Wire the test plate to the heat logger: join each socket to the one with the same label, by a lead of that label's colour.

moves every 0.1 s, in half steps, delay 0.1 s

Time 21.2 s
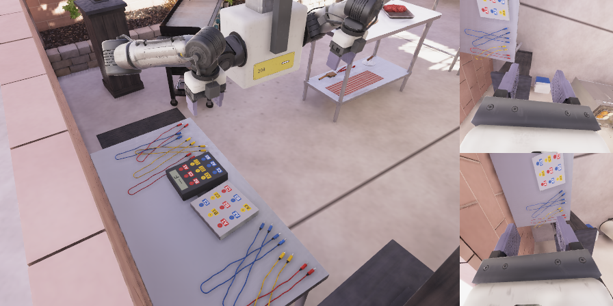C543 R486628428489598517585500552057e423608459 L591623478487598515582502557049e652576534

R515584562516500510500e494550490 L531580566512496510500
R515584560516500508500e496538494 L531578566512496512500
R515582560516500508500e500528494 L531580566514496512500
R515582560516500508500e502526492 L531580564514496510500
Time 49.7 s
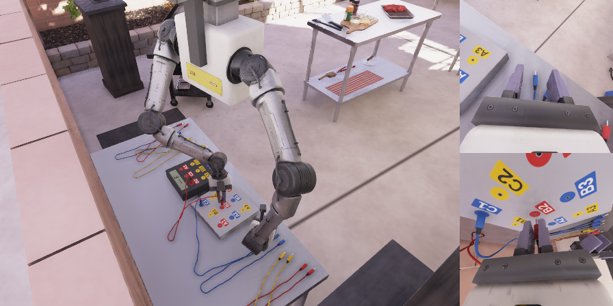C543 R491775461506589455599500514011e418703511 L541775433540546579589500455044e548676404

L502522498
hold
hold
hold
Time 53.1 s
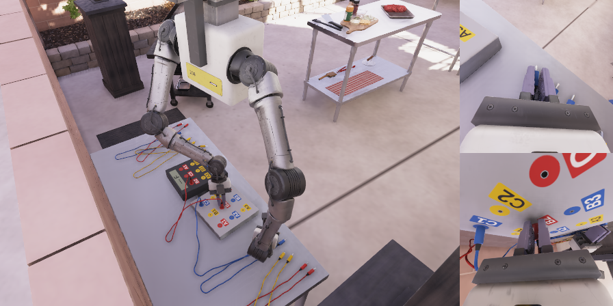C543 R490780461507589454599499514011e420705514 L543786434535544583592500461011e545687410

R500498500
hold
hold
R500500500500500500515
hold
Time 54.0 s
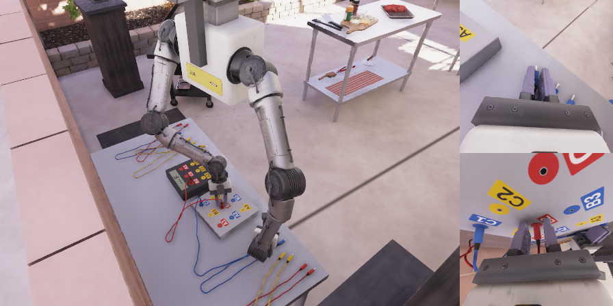C543 R490780461507589456599499514026e420705513 L543786434535544582592500461011e545687410

hold
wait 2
R498482510e486492496 L498486504496500502500e506478486
R496460522502502498518e472488498 L496466506494502506500
R492446530506508494500e462488506 L492448508494506508500
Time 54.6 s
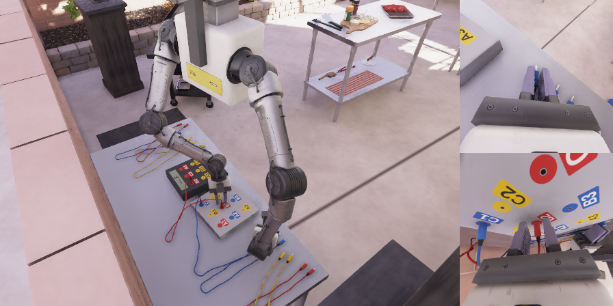C543 R490777463507589456599499514026e419704513 L543784435535546582592500461011e546685409

R492440538512512492500e460490510 L490438514490508512500
R491440546516514488500e460492514 L486430524486510518500
R491440546520518484500e460494520 L482426528484510520500
R489442546522520482500e462496524 L478426530482512522500
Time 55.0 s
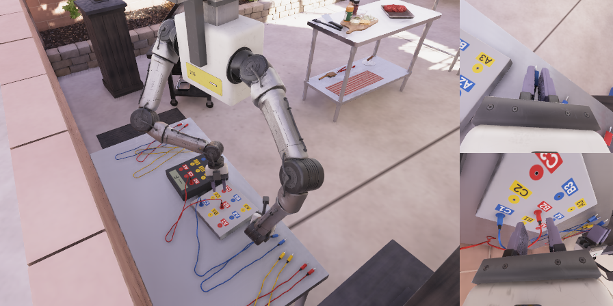C543 R488764472511593464599490504039e410702515 L541769439534558574589506454011e555670402

R487446548522522482500e464498526 L476428534480514526500e560438503
R487454552524522482500 L476434538480514526500e564452513
R487462556524522480500 L472442540480514526500
R483476560522522480500 L465456546480514524500
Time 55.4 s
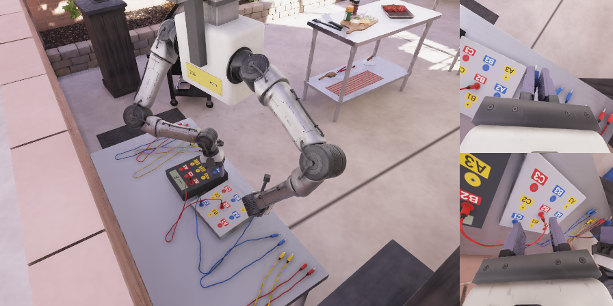C543 R486752483519596478596477485044e402701521 L535754446529575560581514444011e567656402

R479488564522522482500 L459470552478516524500
R479496568524522482500 L455484557478516526500
R481498570524520480500e465504566 L451496561480514526500
R479498570524520480500e463500568 L449502565480514526500
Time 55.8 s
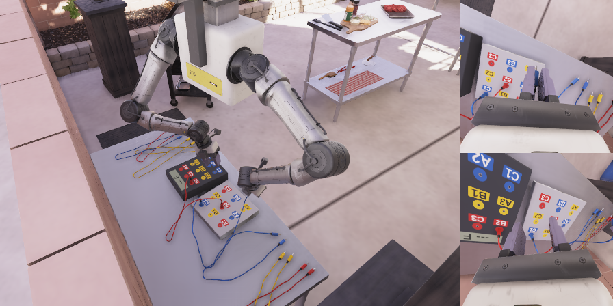C543 R481749499532594492587468462044e392703537 L525748460518589541570518431011e568656403

R477498570522522482500e467500574 L445504565478514526500
R479498570522522482500e469498576 L445504565478514526500
R479498570524522482500 L447504565478514526500
R479498568524520482500 L445504565478514526500
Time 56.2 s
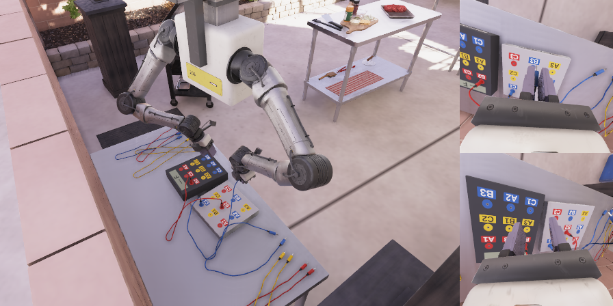C543 R477749512543590501576465445044e387703550 L514749473505596527559518422011e560667403

R479498568522520480500 L445504565478514526500e438588531
R479498568522522480500 L445504565478514526500e434588539
R479496568522522482500 L447506565478514526500e435586549
R479496568522520482500 L449514563478514526500e437582557
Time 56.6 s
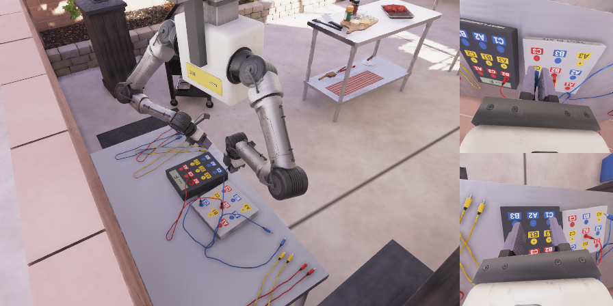C543 R471748529558581509558467425044e379698573 L501750489486599508546514412011e543691413

R479498568522520482500 L449520561478514526500
R481506564524522480500 L449528557478516524500
R483514558524522480500 L453536555480514524500
R483528550522522482500 L461544548482512522500e457546558
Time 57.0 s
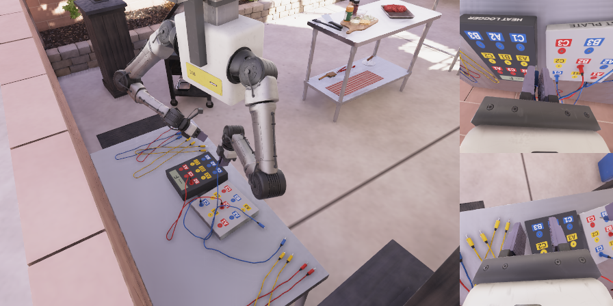C543 R468748542569571512542473413044e376693585 L491755500470595496535507407011e534703424

R485542546522522482500 L470548540484512518500e461534548
R486550540522520482500 L476544528488508514500e474524538
R486556536522520482500 L484540518492506510500
R488558536522520482500 L494532508
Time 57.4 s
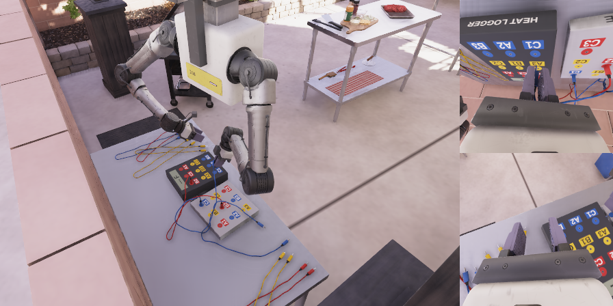C543 R464758552580559511524485404044e376689595 L484765508457590488528501404011e526711435

R488558534522520482500 L500524502
R490560528518518484500 L500514500
R492558520512514488500
R496550514508508494500
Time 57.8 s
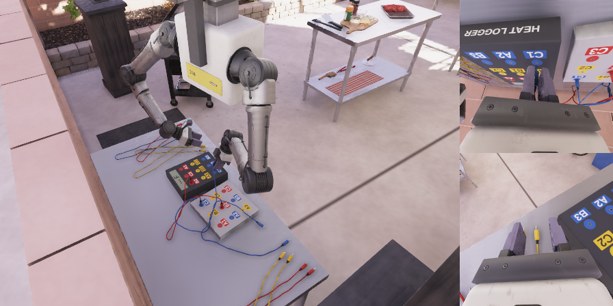C543 R462771559588547507509497400044e380692598 L484770509456589488527500404011e526713437

R498538506
R500522500502500500500
R500506500
hold
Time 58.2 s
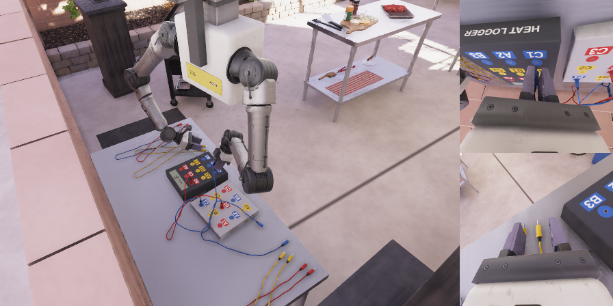C543 R461778560589545506507500400044e384696598 L484770509456589488527500404011e526713437

hold
R502504500500502500478 L498504500
R506510500 L498508500
R510514502500502500500 L500510500
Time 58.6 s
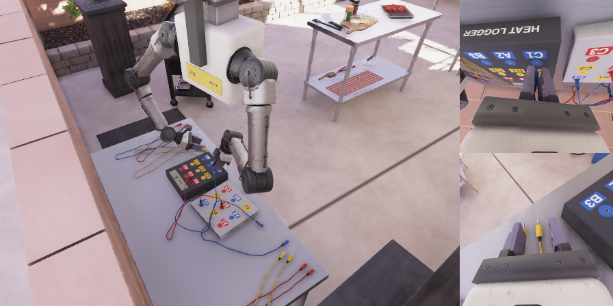C543 R462779560589545506506500400044e385697598 L484771509456589488527500404011e526713438

R510516502e506510494 L500508500
R508518500500502500500e506510494 L500508500
R506516500500504500500e510510496 L500508500
R504516502
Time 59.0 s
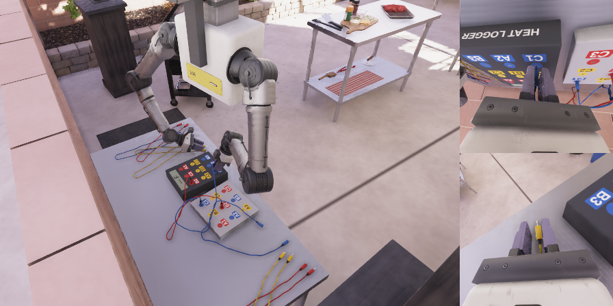C543 R464782560589545504505500400022e386698597 L484772509456589488527500404011e526713438

R500518502
R500516500
R502512500
hold
